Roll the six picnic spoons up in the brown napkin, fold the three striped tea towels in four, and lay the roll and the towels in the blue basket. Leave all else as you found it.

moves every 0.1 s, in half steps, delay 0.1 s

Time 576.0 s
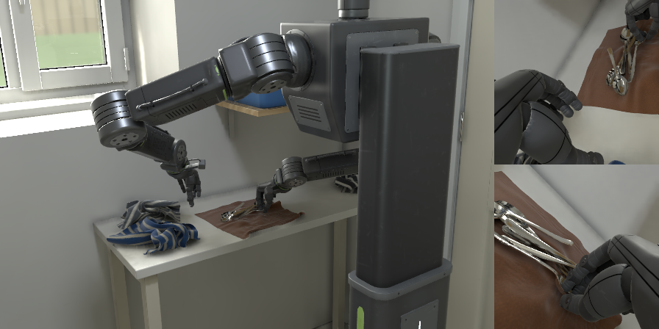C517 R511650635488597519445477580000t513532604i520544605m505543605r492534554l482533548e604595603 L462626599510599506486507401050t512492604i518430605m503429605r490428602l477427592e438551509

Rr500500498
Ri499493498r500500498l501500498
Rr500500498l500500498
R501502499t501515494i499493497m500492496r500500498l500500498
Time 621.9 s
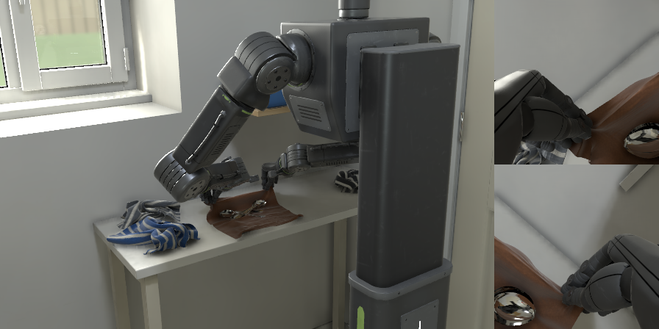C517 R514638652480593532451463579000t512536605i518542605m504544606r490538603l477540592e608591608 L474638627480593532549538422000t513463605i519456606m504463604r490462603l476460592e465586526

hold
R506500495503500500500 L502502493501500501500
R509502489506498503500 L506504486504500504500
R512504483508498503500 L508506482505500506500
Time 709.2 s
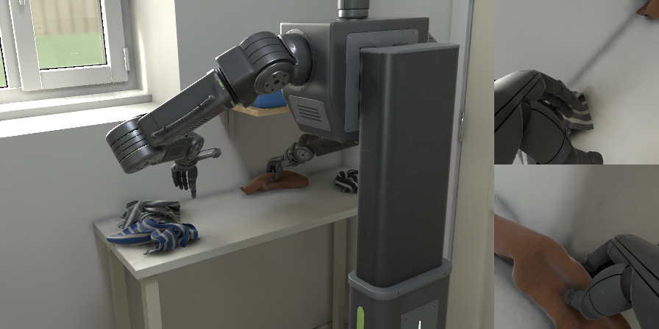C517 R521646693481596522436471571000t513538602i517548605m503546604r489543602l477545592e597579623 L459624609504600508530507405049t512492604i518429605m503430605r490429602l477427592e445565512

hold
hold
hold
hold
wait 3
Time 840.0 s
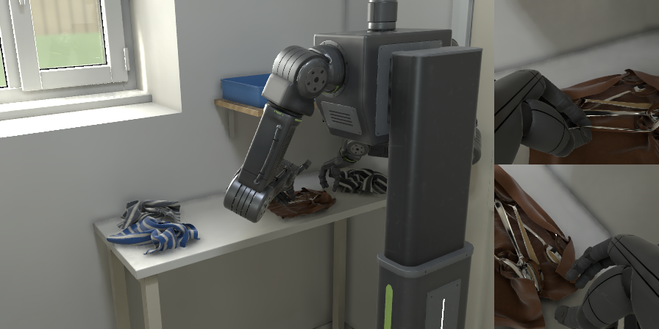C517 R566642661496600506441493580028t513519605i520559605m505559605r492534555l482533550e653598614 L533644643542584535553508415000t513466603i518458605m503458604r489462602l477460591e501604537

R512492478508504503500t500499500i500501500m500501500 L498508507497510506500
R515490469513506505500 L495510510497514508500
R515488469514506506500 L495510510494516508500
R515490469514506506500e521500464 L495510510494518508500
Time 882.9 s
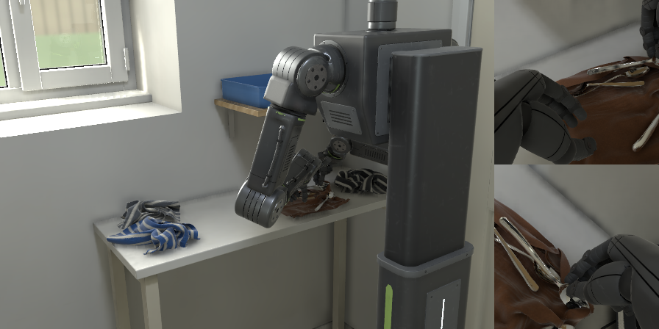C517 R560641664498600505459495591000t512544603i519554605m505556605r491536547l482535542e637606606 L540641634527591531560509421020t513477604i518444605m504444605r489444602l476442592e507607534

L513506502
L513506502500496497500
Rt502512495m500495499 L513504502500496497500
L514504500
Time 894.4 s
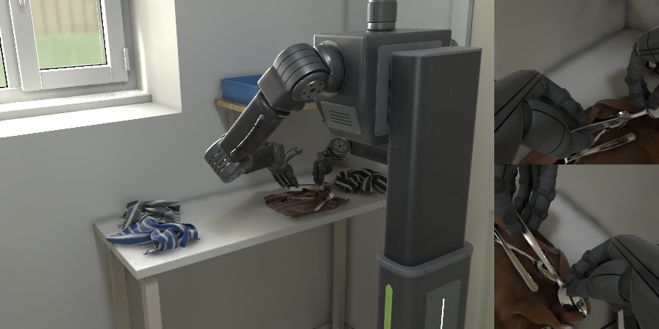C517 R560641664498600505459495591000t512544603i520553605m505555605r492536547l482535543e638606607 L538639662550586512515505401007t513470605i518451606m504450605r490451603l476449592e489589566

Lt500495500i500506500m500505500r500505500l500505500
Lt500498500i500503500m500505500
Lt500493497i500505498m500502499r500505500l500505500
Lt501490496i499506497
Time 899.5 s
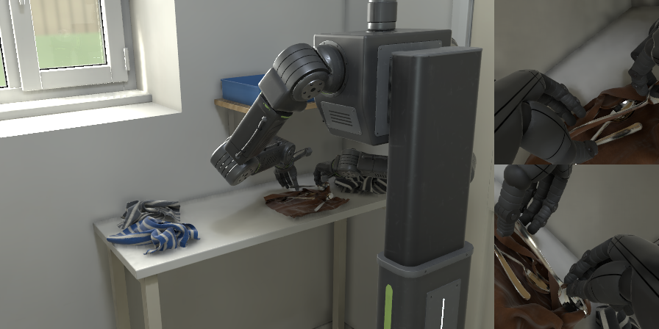C517 R560641664491589544461456581000t513545603i520553606m506556605r492536547l482535543e642607593 L538641661533594511518505402026t512480605i518441605m503441605r489441602l477439592e492591567

hold
Lt500494500i500505500r500506500l500504500
Lt500495500i500505500m500505500r500506500l500505500
Lt500495500i500505500m500505500r500506500l500505500
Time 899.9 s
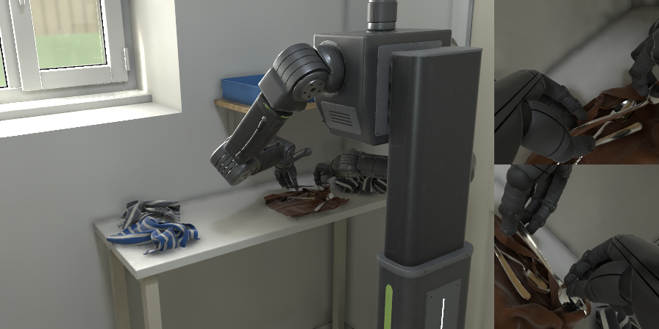C517 R560641664491589544461456581000t513545603i520553606m506556605r492536547l482535543e642607593 L538641661533594511518505402015t512474605i518446605m503446605r489447603l477444592e492591567

Lt500495500i500505500m500505500r500506500l500506500
Lt500495500i500505500m500505500r500506499l500506500
Lt500495500i500505500m500505500r500506499l500506500
Lt500495500i500505500m500505500l500506500
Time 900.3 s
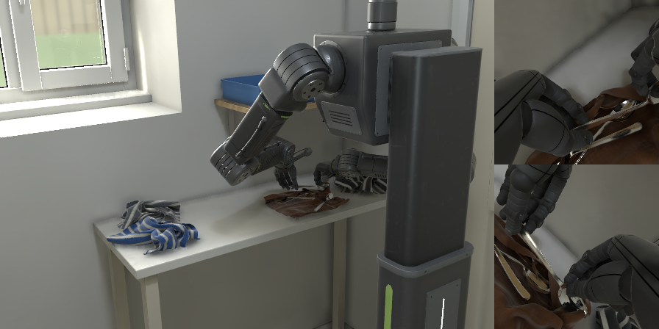C517 R560641664491589544461456581000t513545603i520553606m506556605r492536547l482535543e642607593 L538641661533594511518505402003t512468605i518452605m503452605r489455602l477451592e492591567

Lt500495500i500506500m501505500
Lt501495498i499503499m501501499r500502500l500504499
Lt502487494i499506497m501502498
Lt503480490i499510495m500504497
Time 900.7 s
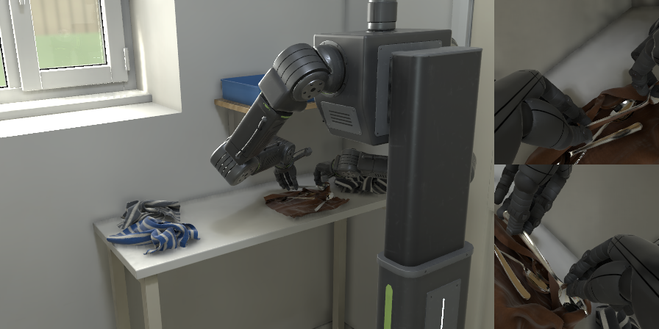C517 R560641664491589544461456581000t513545603i520553605m506556605r492536547l482535543e642607593 L538641661533594511518505402000t513466605i518455606m504455605r489459602l477457592e492591567

Rt504513494i498492497m500495498 Lt503479490i499509495
Lt502478491i499511495m500506498r500502500l500502500
Li499511494
Lt502481492i499513494m501508497
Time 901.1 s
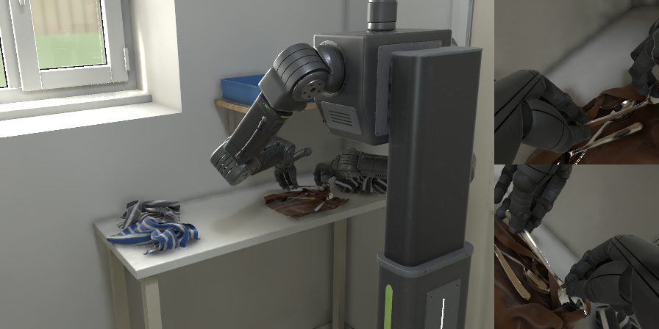C517 R560641664491589544461456581000t513545603i519554605m506556605r492536547l482535543e642607593 L538641661533594511518505402000t513463604i518454606m503455606r489460602l477459591e492591567

Lm501508496
Rt502507497i500496499m500497499
Rt501500500i500499500m500499500
Rt500499500i500501500m500501500
Rt500499500i500502500m500502500
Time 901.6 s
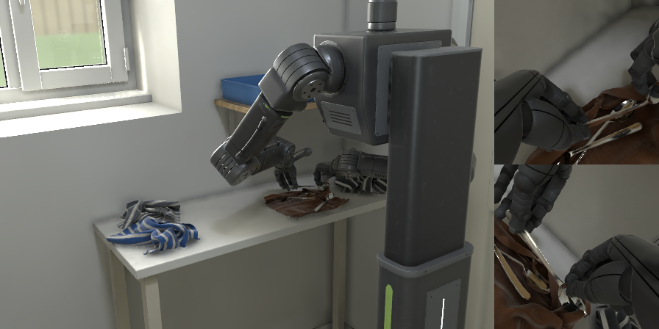C517 R560641664491589544461456581000t513544603i519554605m506556605r492536547l482535543e642607593 L538641661533594511518505402000t513463604i517454606m504455606r489461602l477460591e492591567

Rt500498500i500502500m500503500
Rt500497500i500503500m500503500
Rt500486500i500508500m500508500r500500501l500499501
Rt500479501i500510500m500509500r500497503l500498505
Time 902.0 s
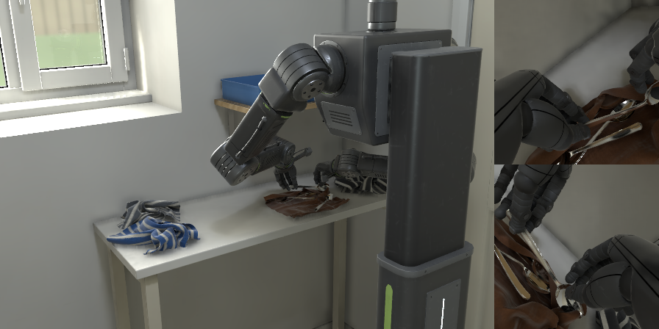C517 R560641664491589544461456581004t513541603i519557606m506559605r492536547l482535543e642607593 L538641661533594511518505402000t513463604i517454606m504455606r489461602l477460591e492591567

Rt500481501i500506500m499506500r500498505l500499504
Ri500501500m499501500r500499503
Rt500495500i500497500m499498500r500500502l500500501
Ri500496500m500496500r500500502l500500501
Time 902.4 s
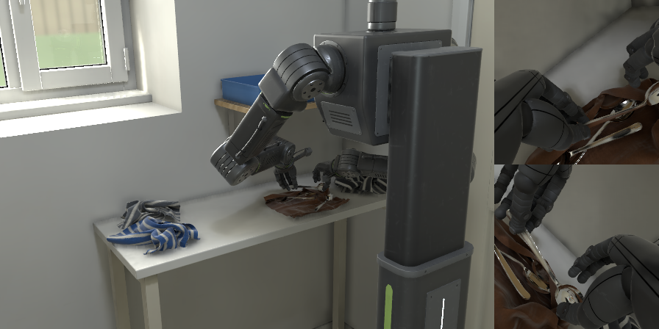C517 R560641664491589544461456581032t513521604i519565606m505567605r492534552l482534547e642607593 L538641661533594511518505402000t513463604i517454606m504455606r489461602l477460591e492591567

Ri500496500m500496500l500500501
Rt500499500m500495500r500500502l501500501
Rr500500502l501500501
hold
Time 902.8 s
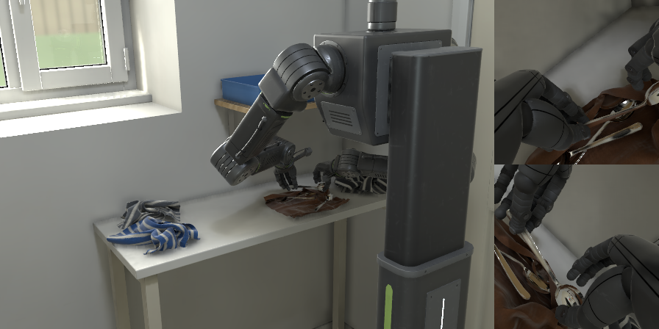C517 R560641664491589544461456581029t512520604i519560606m505562605r492534554l482533548e642607593 L538641661533594511518505402000t513463604i517454606m504455606r489461602l477460591e492591567

Rl500500501
Rr500500501
hold
Lt502483492i499515493m500509495
hold
Rl500499501
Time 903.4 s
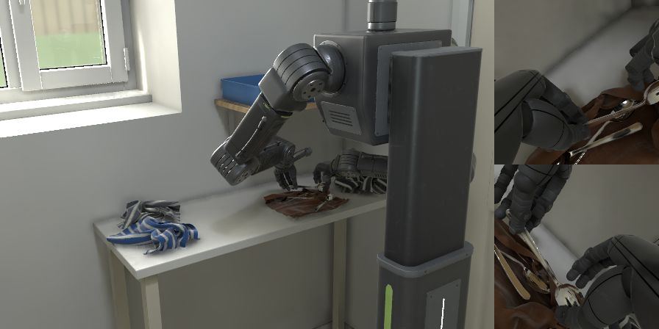C517 R560641664491589544461456581028t512519604i519560606m505560605r492534556l482533549e642607593 L538641661533594511518505402000t513464604i515454606m503456605r489461602l477460591e492591567

Lt502481492m500506498
hold
Li503516493m501504498
hold
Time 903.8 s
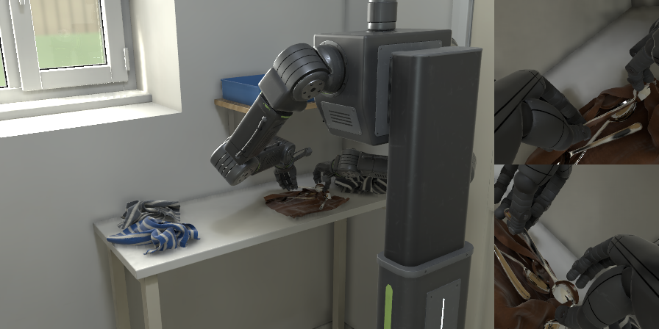C517 R560641664491589544461456581028t512519604i519560606m505560605r492534556l482532550e642607593 L538641661533594511518505402000t513464604i514454605m502457605r489461602l477460591e492591567

hold
R501502507496498498500
R504502516492498497500t500501500i500499500 Lt500481492
R505502523487498495500m500499500
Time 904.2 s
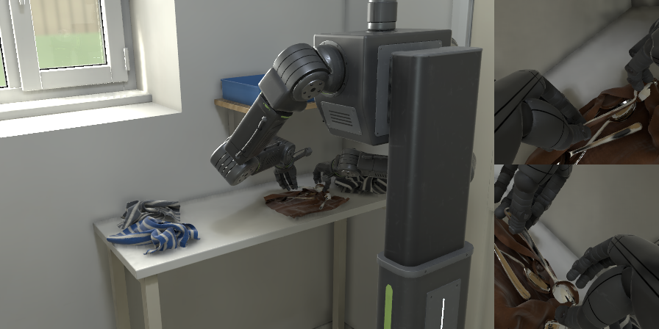C517 R560642664492590543461457582028t512519604i519560606m505560605r492534556l482532550e642607593 L538641661533594511518505402000t513464604i514454605m504457605r489461602l477460591e492591567

R506502524486498497500
R505504523486498497500
R505504520486498497500i501499500
R504508516487498495500
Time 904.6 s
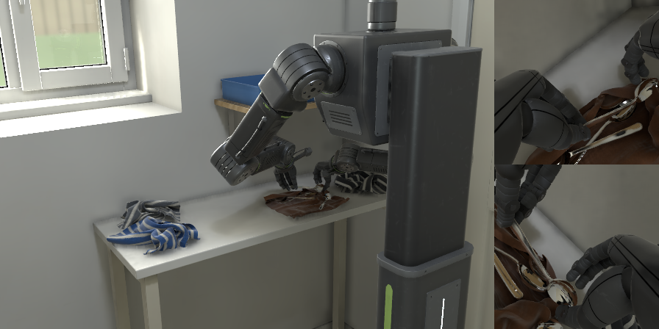C517 R561643669493593535459465584026t512520604i519559606m505559605r492534556l482532550e642607599 L538641661533594511518505402000t512464605i514454605m504456605r489461602l477460591e492591567

R502512514487498495500i500499500
R501516510486500497500m500499500
R500518508487500498500
hold
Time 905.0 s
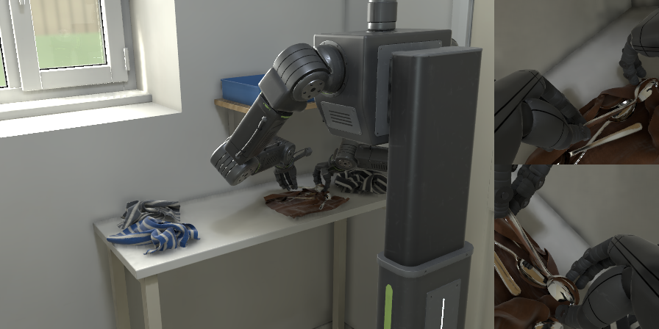C517 R561645671495596528458473586026t512520604i520558606m505558605r492534556l482532550e641606604 L538641661533594511518505402000t512464605i514454605m504456605r489461602l477460591e492591567

Lt499481491
hold
hold
hold
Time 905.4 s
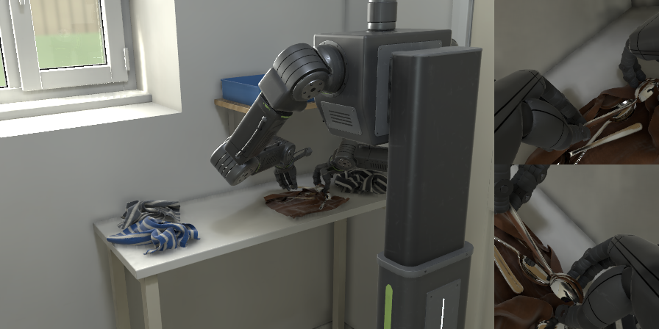C517 R561647671495597525457475587025t512520604i520558606m505558605r492534556l482532550e641606605 L538641661533594511518505402000t512464604i514454605m504456605r489461602l477460591e492591567

hold
Rt500503500i500496500m500497500
Rt500505500i500494500m500495500
Ri500494500
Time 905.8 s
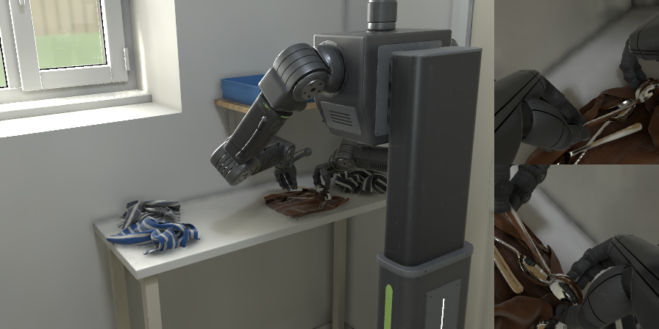C517 R561647671495597525457475587022t513521604i520556606m505556605r492534556l482532550e641606605 L538641661533594511518505402000t512464604i514454605m504456605r489461602l477460591e492591567

Rt500504500i500494500m500495500
Rt500504500i500494500m500495500
Rt500504500i500494500m500495500
Rt500504500i500493500m500495500
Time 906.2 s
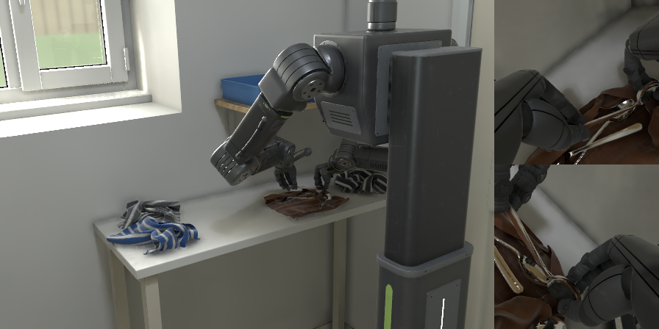C517 R561647671495597525457475587010t513527604i520549606m505550605r492534556l482532550e641606605 L538641661533594511518505402000t511464604i514454605m504456605r489461602l477460591e492591567

Rt500504500i500493499m500495500
Rt500505500i500492498m500495500
Rt500500499i500497499m500495500 Lt499482492
Rm500495500
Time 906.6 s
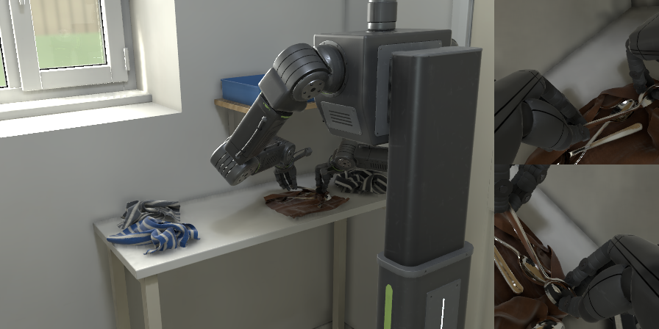C517 R561647671495597525457475587003t513529605i521544606m505544605r492534556l482532550e641606605 L538641661533594511518505402000t511464604i514454605m504456605r489461602l477460591e492591567

Rt500500499m500495499
Rt500506499i498496499m500499499
Rt500509498i498495498m500499498r500500498l501501498
hold
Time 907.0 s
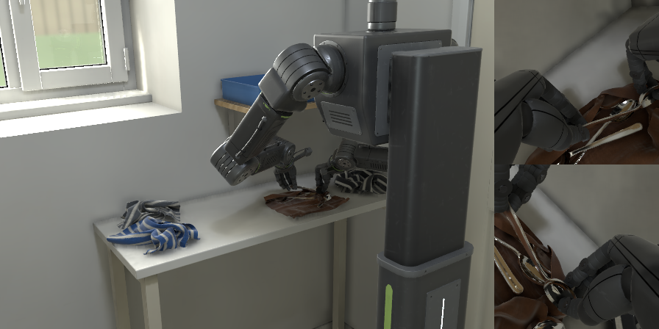C517 R561647671495597525458475587001t513528604i520544606m505541605r492534556l482532550e641606605 L538641661533594511518505402000t511464604i514454605m504456605r489461602l477460591e492591567

Rm500499499r500500497l501500498
Rl500500498
Rr500500498l500500498
hold
Rr500500498l500500498
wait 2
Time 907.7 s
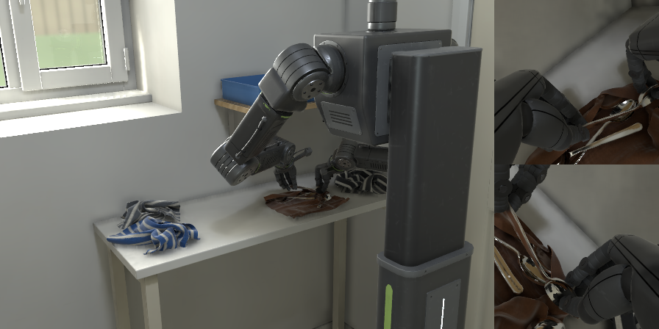C517 R561647671495597525458475587001t513529604i520544606m505541604r492534551l482533546e641606605 L538641661533594511518505402000t511464604i514454605m504456605r489461602l477460591e492591567

L496498496
Rr500501499l500501500 L492498494
L489496494
L487496493
L486496491
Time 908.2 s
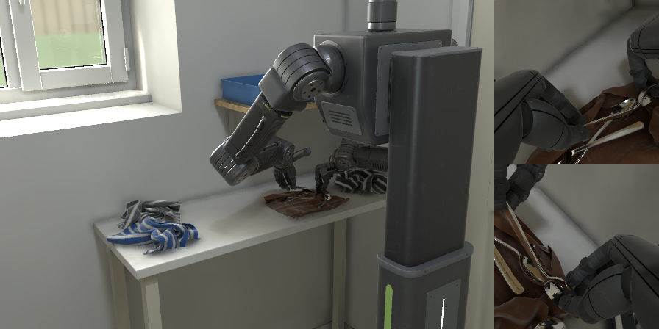C517 R561646671495597525457475587000t514530604i520544606m505541604r492534550l482534545e640606605 L537641661533594511518505402000t511464604i514454605m504456605r489461602l477460591e492591566

R503500500 L485496492
L485496492
L485496492
L483494491
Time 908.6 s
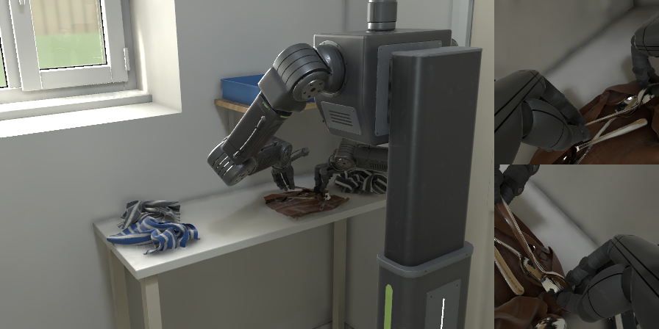C517 R561646671495597525457475587000t517531604i521545606m505541604r492534550l482534545e640606605 L536640660534594511518505402000t511464604i514454605m504456605r489461602l477460591e490591565

L483494491
L483494491
R506502500500500497500 L482496492
L480496491
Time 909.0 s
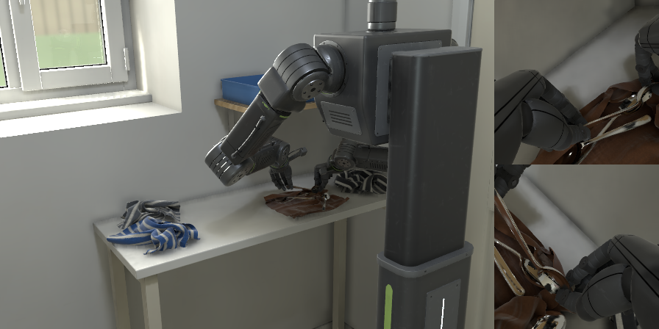C517 R560646671495597525457475587000t520532603i521546606m505540604r492534550l482534545e640606605 L534640659534593511517506402000t512464605i514454605m504456605r489461602l477460591e489591564

R507502502 L479496492
L480494491
L482494492
Lt496482491i503515493
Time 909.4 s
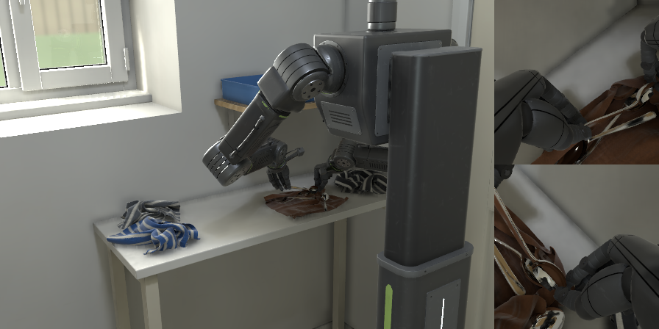C517 R560646671495597525457476587000t523534603i521545606m505540604r492534550l482534545e640606605 L532640658534593511517505402000t513464605i514454605m504456605r489461602l477460591e488590563

Rr499501500
hold
hold
hold
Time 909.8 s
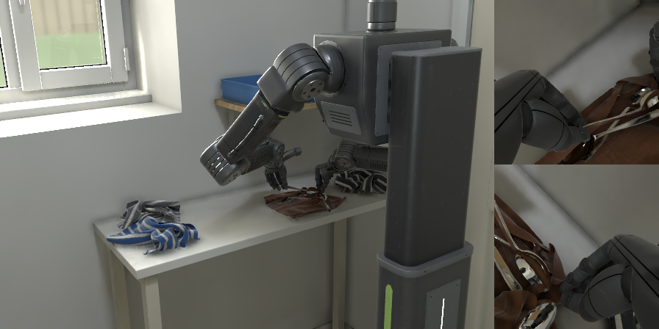C517 R561647671496597525457476587000t514534603i520542605m505540604r491535550l482534545e640606605 L530639657533594511518505402000t511465604i514455605m504456605r489461602l477460591e486590562

hold
R497502500494500500500
R496508501490500498500t499501500i500498499m500501500
R494512503486500497500t499502500i499496499m499500500
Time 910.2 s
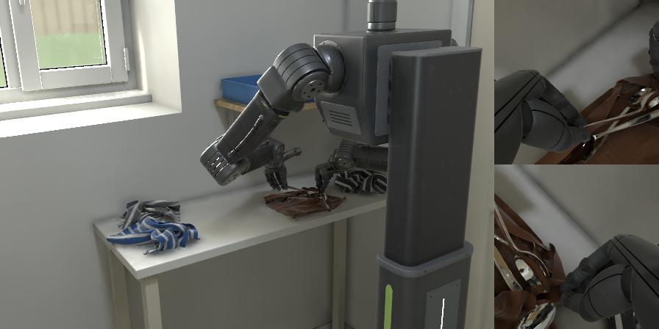C517 R561647671496597524457476587000t514534603i520542605m505540604r491535550l482534545e640606605 L530639657533594511518505402000t511465604i514455605m504456605r489461602l477460591e487590562

R494514503484500498500m500499500
R496512504484500498500t499503499m500499500
R496510504484498498500 L500498497
R497506503t500504499i499496499m500499500
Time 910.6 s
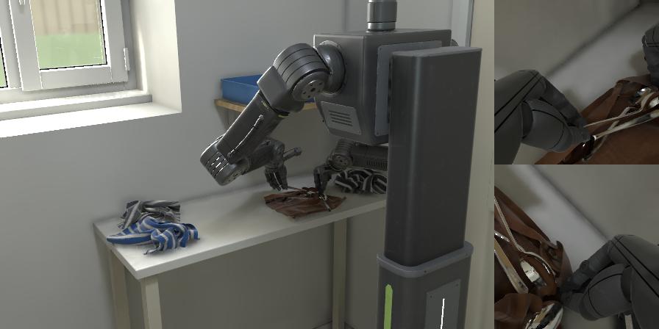C517 R560649672497599516457485589000t514533604i520541605m505540604r491535550l482534545e638606608 L530639657533594511518505402000t511465604i514455605m504456605r489461602l477460591e487590562

R497502500
hold
R500500497
hold
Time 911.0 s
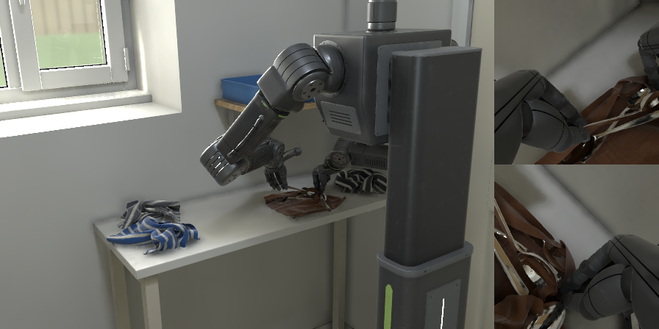C517 R560650672498599511456489589000t514533604i520541605m505539604r491535550l482534545e637606610 L530639657533594511518505402000t511465604i514455605m504456605r489461602l477460591e486590562

Rt500506498i499496498m500498499
R501502499t500511496i498493497m500496498l500500499
R501504499t501515493i497491496m499494496r500500499
R500506500t501515494r500501498l500501498
R500508500
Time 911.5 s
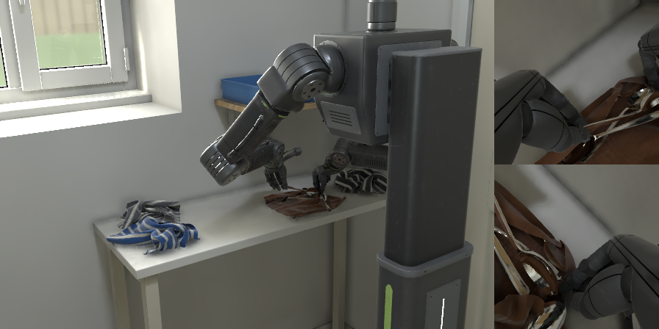C517 R560651672498599511456489589000t513535603i520540605m505538604r491535550l482534545e637606610 L530639657533594511518505402000t511465604i514455605m504456605r489461602l477460591e486590562

R500508500r500501498
R501508499m501496498
hold
hold
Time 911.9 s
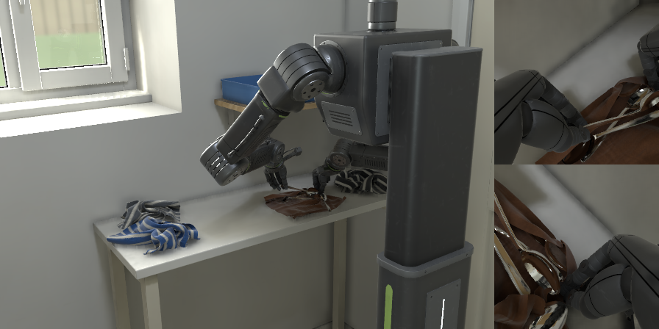C517 R560651672498599512456489589000t512537603i520540605m503538603r491536547l481535543e637606610 L530639657533594511518506402000t511465604i514455605m504456605r489461602l477460591e486590562

hold
R501506499
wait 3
L497498497i503513495
L493496496
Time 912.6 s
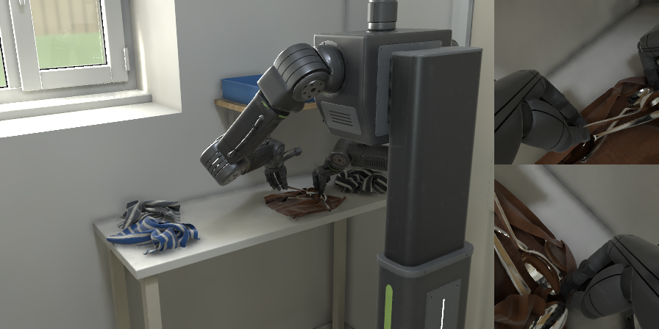C517 R560651672498599511456489589000t512537603i520540605m504538603r491536547l481535543e637606610 L530639657533594511518505402000t511465604i514455605m504456605r489461602l477460591e486590562

L492496494
L492496494i498506498m500507497
L490496493t501482493i497504499
L489496494i497506497m500506497
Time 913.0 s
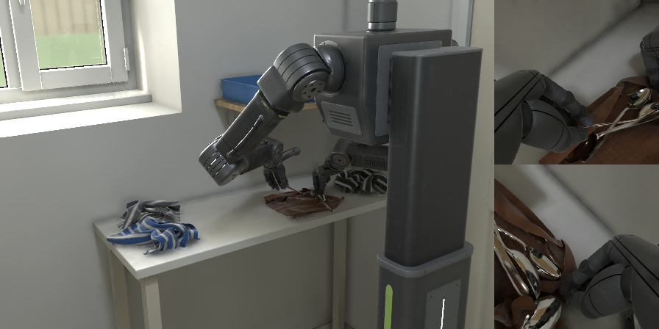C517 R560651672498599511456489589000t512537603i520540605m504538603r491536547l481535543e637606610 L529639657533594511518506402000t510463604i521456605m504456605r489461602l477460591e486589561

L489496494t500484493i497510496
L490494495t501484493i497512495
L492494494
L490494493i499515494m501507497
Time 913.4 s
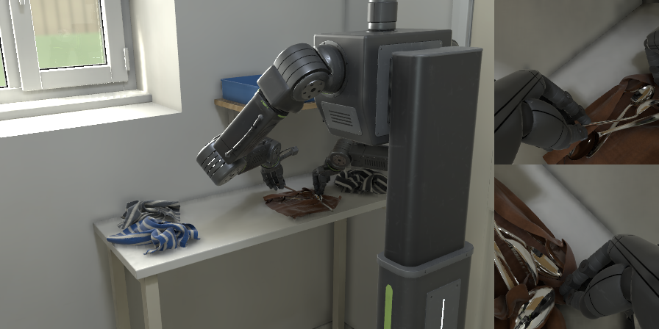C517 R560651672498599511456489589000t513537603i520540605m504538603r491536547l481535543e637606610 L527638656533594511518506402000t509462604i518453606m503456605r489461602l477460591e484589560

L489496494
L487496493
L489494494t501484493i496511495m501506497e486488500
L489494494e486488500
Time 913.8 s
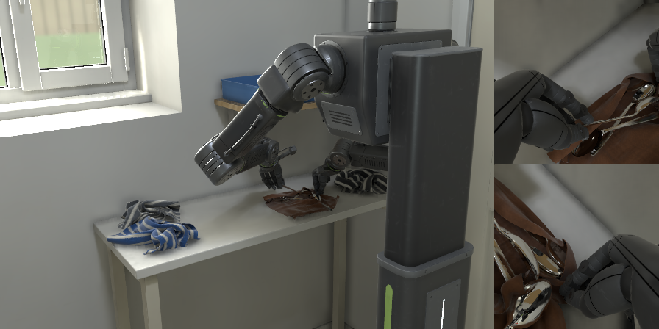C517 R559651672498599511456489589000t512538603i520539605m504538603r491536547l481535543e637606610 L526637655534594511518506402000t511463604i522454606m503457605r489461602l477460591e483588559

L490494495e489490500
Lt501484493i497515494
hold
hold
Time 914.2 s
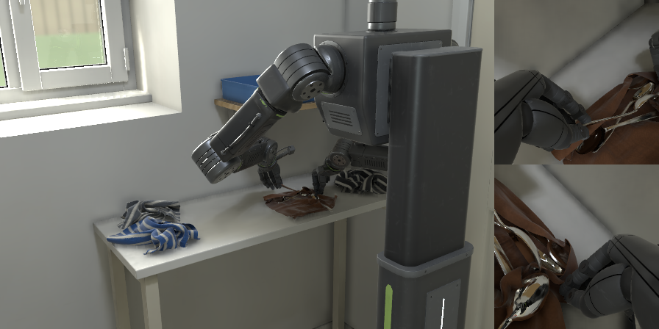C517 R559651672497599511456489589000t513538602i520539605m504538603r491536547l481535543e637606610 L525637655534593511518506402000t511463604i519453606m503457605r489461602l477460591e482587559

hold
hold
L502506496498496504500t502483493
L509516495498490507500
L513522493500484508500
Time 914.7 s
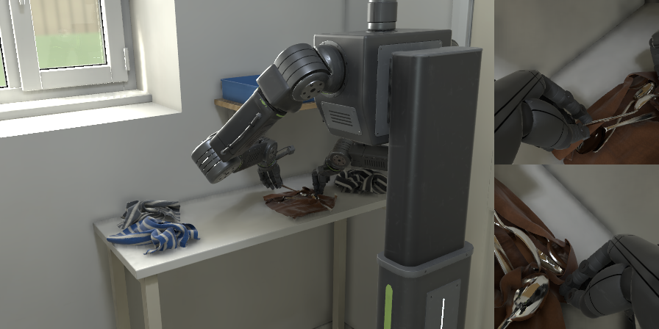C517 R559651672497599511456489589000t513538602i520539605m504538603r491536547l481535543e637606610 L525637655533594511518506402000t512463604i520453606m503457605r489461602l477460591e482587559

L514524492501482510500
L514526489500482511500
L513526488500482511500
R503508500 L512526486500482511500t504483492m501506496
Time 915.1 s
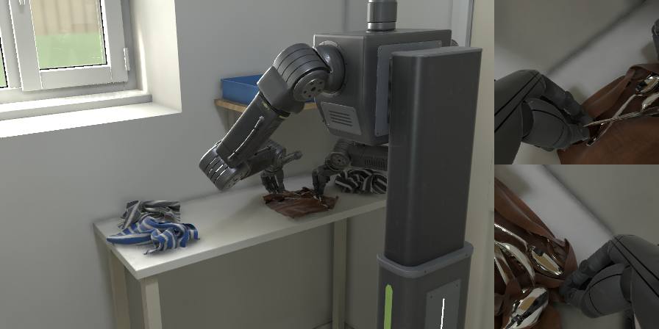C517 R559651672498599511456489589000t512538602i520539605m504538603r491536547l481535543e637606610 L527641653527595514527507404000t511463604i520455606m503457606r489461602l477460591e487592558

L509526486500484511500
L507518490500488508500
hold
hold
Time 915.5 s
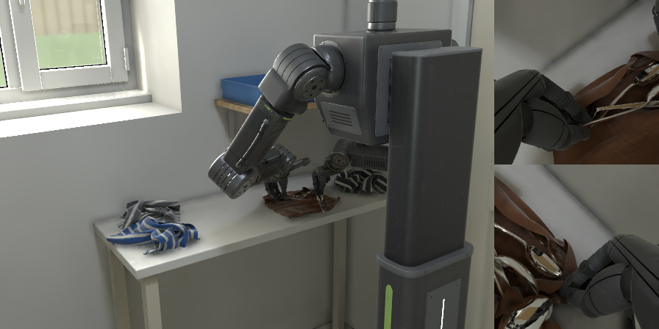C517 R559651672498599512456489589000t512539602i520539604m504538603r491536547l481535543e637606610 L528645651520597517536509407000t512463604i520455606m504457605r489461602l477460591e492596556

hold
hold
L501500499t505483493i496514494
hold
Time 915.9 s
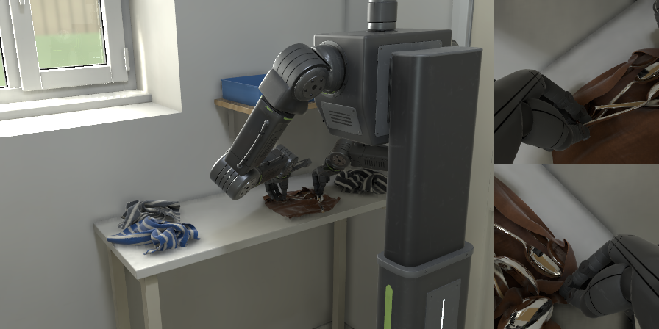C517 R559651672498599512456489589000t512539602i520539604m504538603r491536547l481535543e637606610 L528646651519597517537509408000t512463604i520455606m504457605r489461602l477460591e493597556

Lt503488496i499511496m500504498
L504502502t500501500i504502499m500498501r500499500l500499500
L507502502t499508501i503497500m500494502r500493500l500492501
Lt499509501i501495500m500493501r500491500l500493500
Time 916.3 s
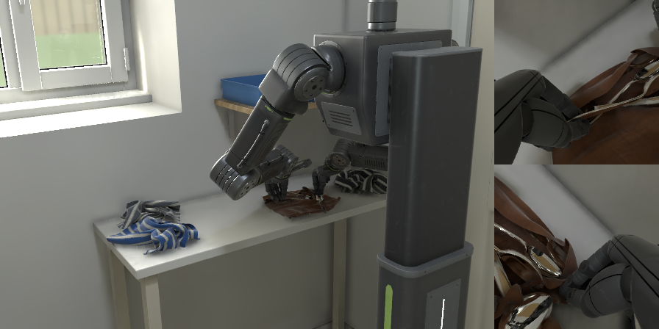C517 R559651672498599512456489589000t512539602i520539604m504538603r491536547l481535543e637606610 L528646651519597517537509408000t513459603i517456605m504459604r489461602l477459591e493597556

Lt499512501i500492500m500491501r500488500l501492500
Lt500512501i500492500m500490501r501492500l500491500
Lr500492500l500492500
Ll500494500
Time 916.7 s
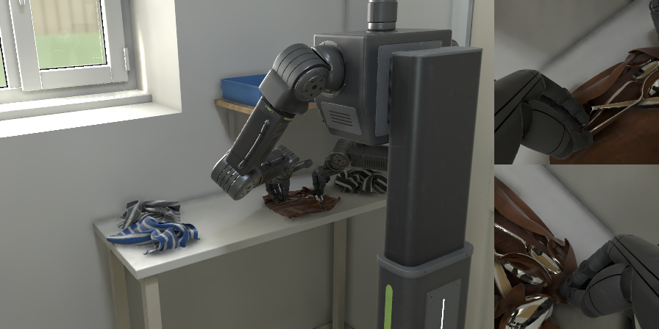C517 R559651672498599512456489589000t512539602i520539604m504538603r491536547l481535543e637606610 L529646651519597517537509408010t512471604i518448605m504450605r489449602l477450592e493597556

Ll500497500
hold
hold
R504504499499502499500 L500498500r500501500
R504492499 L494486497i500499500m500499500r501500500l500499500
